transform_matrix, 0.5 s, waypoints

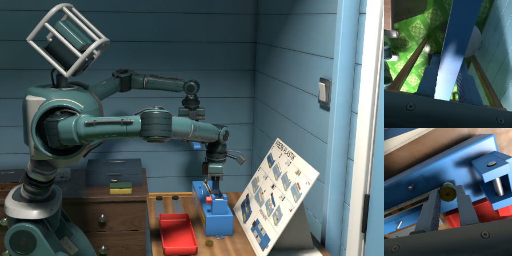R 524 -174 902, 0 0 -100, -21 -98 0, 24. L 519 406 972, 0 -1 -100, 100 -1 0, 25. Base. Camera 230 -1763 1477, 13 97 -21, 99 -13 2
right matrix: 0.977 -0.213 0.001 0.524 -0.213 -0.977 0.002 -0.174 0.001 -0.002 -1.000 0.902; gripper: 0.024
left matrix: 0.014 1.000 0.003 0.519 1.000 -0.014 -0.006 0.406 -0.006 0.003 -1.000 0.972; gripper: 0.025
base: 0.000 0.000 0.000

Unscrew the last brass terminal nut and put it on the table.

right matrix: 0.562 0.827 0.004 0.524 0.827 -0.562 -0.004 -0.174 -0.001 0.005 -1.000 0.901; gripper: 0.000
left matrix: 0.014 1.000 0.003 0.519 1.000 -0.014 -0.006 0.406 -0.006 0.003 -1.000 0.973; gripper: 0.000
